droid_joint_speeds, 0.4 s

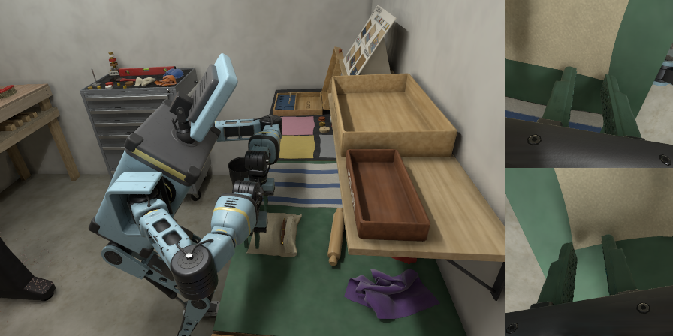R joints 126 53 -87 134 93 -92 -8, 387 -202 35, 0 0 -100, 100 -1 0, 26. L joints 124 14 -86 114 90 -95 8, 395 -1 32, 1 1 -100, -100 3 -1, 26. Torso joints 270. Base. Camera 566 -1022 833, -16 84 -52, 99 13 -8

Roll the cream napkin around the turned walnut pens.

[-0.07, -0.03, -0.04, 0.04, -0.09, 0.04, 0.07, 0.76, -0.05, -0.01, -0.05, 0.02, -0.07, 0.03, 0.03, 0.77, 0.001, 0.000, 0.000, 0.000]
